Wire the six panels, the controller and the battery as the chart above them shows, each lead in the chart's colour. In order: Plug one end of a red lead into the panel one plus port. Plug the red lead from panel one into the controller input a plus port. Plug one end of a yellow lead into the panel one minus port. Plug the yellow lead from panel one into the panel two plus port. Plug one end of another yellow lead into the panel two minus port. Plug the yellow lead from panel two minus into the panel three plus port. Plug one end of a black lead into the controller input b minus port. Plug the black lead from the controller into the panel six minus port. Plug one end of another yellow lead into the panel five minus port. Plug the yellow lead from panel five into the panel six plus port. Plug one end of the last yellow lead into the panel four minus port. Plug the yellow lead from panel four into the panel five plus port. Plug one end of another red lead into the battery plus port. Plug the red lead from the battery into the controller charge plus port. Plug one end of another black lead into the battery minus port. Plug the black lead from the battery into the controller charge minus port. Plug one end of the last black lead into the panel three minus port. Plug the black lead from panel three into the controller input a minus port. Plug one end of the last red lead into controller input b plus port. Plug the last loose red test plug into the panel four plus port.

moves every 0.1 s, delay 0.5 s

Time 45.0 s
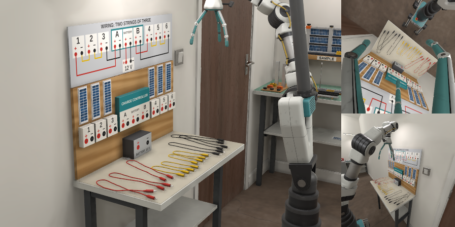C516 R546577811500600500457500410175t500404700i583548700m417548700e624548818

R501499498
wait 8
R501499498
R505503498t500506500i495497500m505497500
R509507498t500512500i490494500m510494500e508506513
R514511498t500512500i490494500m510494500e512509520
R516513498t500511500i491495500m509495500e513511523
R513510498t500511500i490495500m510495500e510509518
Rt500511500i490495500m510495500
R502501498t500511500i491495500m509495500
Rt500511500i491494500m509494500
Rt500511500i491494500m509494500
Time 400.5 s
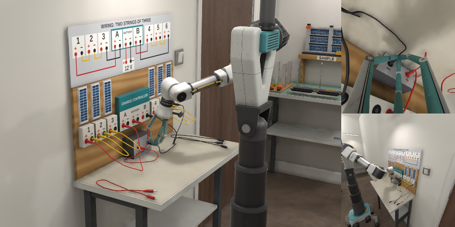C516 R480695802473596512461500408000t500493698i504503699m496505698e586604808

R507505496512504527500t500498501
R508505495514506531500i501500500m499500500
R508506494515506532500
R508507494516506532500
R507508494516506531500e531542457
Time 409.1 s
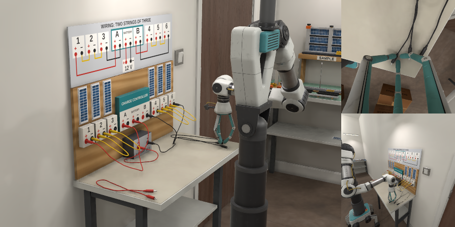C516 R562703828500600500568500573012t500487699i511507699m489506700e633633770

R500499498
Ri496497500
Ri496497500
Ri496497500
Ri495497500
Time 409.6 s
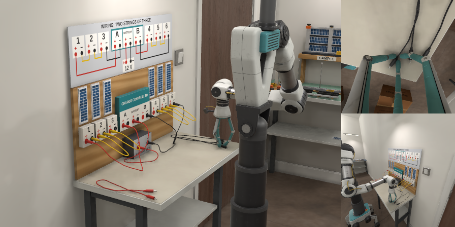C516 R561707829500600500568500573012t500487699i510506699m489507699e632634770

Ri495497500
Ri495497499
Rt500502499i496498498m503499499
Rt500506498i492495496m508496497
Rt500509498i490494495m511494496
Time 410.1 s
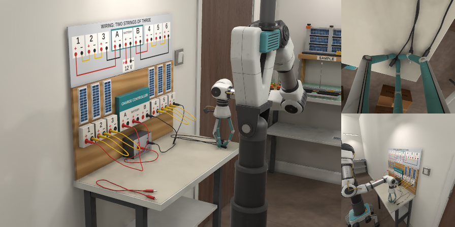C516 R561706829500600500568500573009t500486699i505503700m489506699e632634770

Rt500505499i494496497m506497498
Rt500502499i496497498m503499499
Rt500502499
Rt500501500i500499499m501500500
Rt500500501i507504500m497502501
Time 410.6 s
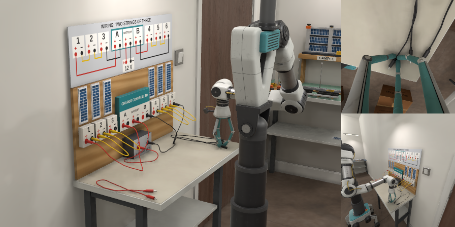C516 R561707829500600500568500573004t500486699i501501699m491505699e632634769

R501497499t500498501i511506500m495503501
R501495498500501500500i511506501
R503495495500503500500
R504496492500505500500t500501500i499499500m501499500
R503498493t500505498i493496498m506496498
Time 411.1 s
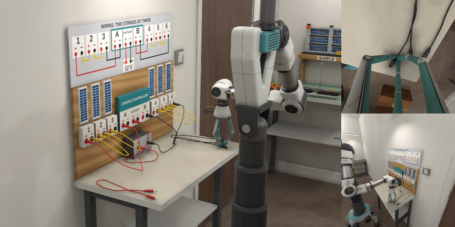C516 R561707828500600500568500573003t500487699i502501699m492504698e632634769

R501500496t500502500i498499500m501499500
R500503498t500504499i496498499m504498499
R500505499t500499501i503501501m498501501
hold
Ri499499501m500498501
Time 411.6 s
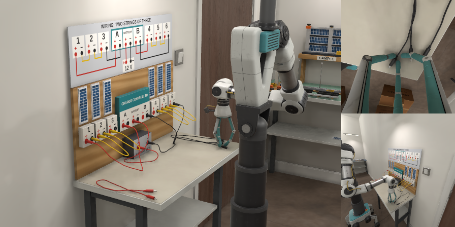C516 R562706827500600500570500571017t500485700i513508700m488507699e633635768

Ri497498500m499499500
R501500499i496498500
Ri495498500m499500500
Ri496498500
Ri499500500
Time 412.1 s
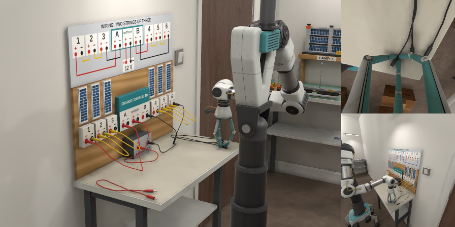C516 R562707827500600500572500570011t500488699i510505699m490507699e633635768

Rt500505498i494497497m505496498
Rt500509497i489494495m510493496
Rt500509497
hold
hold
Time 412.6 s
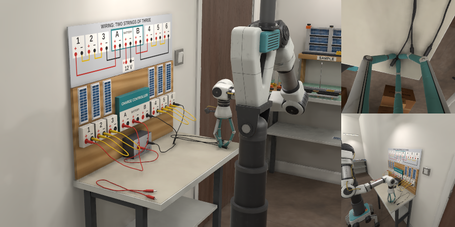C516 R562706827500600500572500570010t500486700i507504700m490507699e633635768

R500499498
R500497498
R500495498
R500492498
R501487499
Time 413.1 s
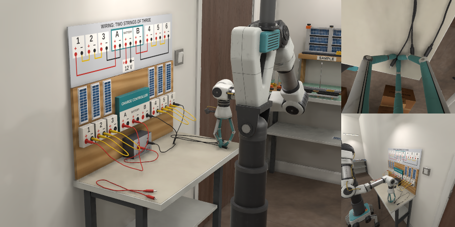C516 R562707827500600500572500570004t500488699i503503698m493506698e633635767

R501483499
R498478496e503494507
R494474491500499500500e502495507
R489469486500492500500e502492511
R484465482499483499500e506481523
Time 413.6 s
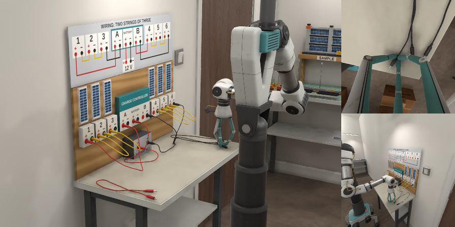C516 R562705827500600500572500570004t500488699i503503698m493506698e633635768

R477461480499473499500e511463541
R472459479499466499500e507456549
R468461478499461499500e500452553
R466464478499459499500e491457548
R465467480499458499500e482466541
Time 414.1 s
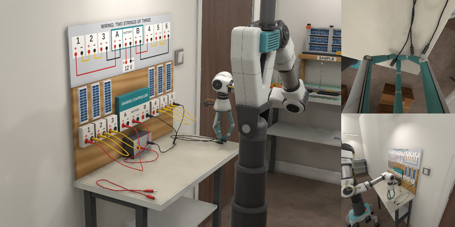C516 R560695824500600500568500573004t500488699i503503698m493506698e634633770

R464470481499457499500e476470536
R464472482499457499500e472475531
R464475484499457499500e469481526
R464477485500457499500e468483523
R463479485500457499500e466487520
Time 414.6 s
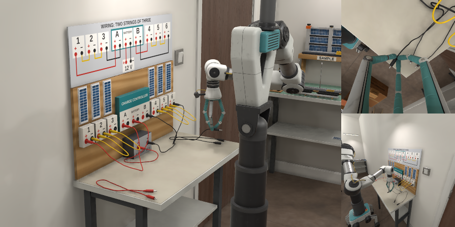C516 R547679815502600501522499598004t500488699i503503698m493505698e635617789

R463481486500457499500e465485519
R463483486500457499500e465491514
R463484487501457499500e465489513
R463485487501457500500e466489511
R463487489501457500500
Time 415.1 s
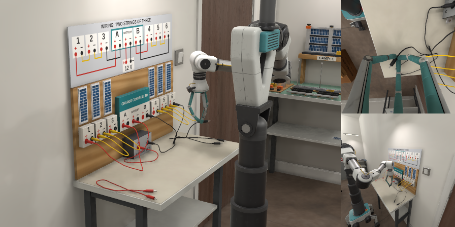C516 R532669809504600502458500591004t500488699i503503698m493505698e621607802

R463488489501457500500
R463490489502457500500
R463491490502456501500
R463493491502456501500
R463495492502456501500
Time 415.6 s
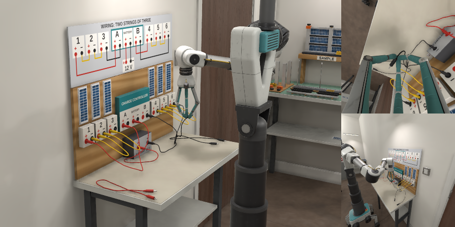C516 R516662804503600506412500548003t500488699i502503698m493505698e605603808

R463498493502456501500
R462500494502457501500
R463503496502457501500
R463506497502456501500t500505499i497497499m504497499
R465510499501460502500
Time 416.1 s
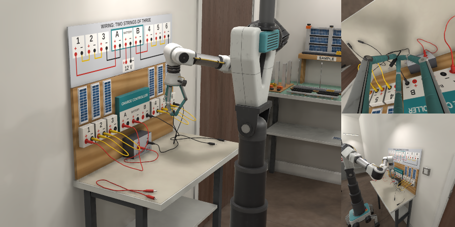C516 R499659800498600508401500485003t500488699i502502698m493505698e590603809

R467513501501465502500
R472516503501476502500m505496498
R478517504501487501500
R486513503
R493507501
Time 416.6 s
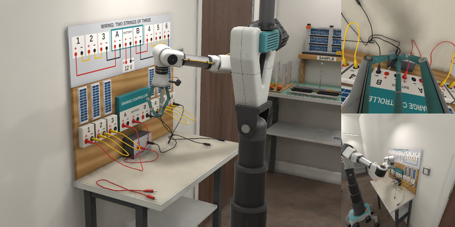C516 R483660799492599508430500428003t500488699i502502698m492506699e579602808

hold
hold
R501499498
hold
hold
